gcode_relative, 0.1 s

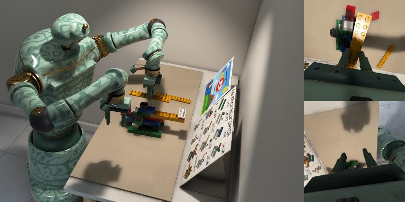R 527 -119 201, 1 0 -100, -92 -40 -1, 50. L 513 152 179, 0 1 -100, -34 94 1, 31. Base. Camera 1162 -914 1084, -41 69 -60, 83 56 7

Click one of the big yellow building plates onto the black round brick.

T2 G91 G1 X-1.2 Y-10.1 Z-0.4 A0.1 B-0.5 C1.1 S0.0
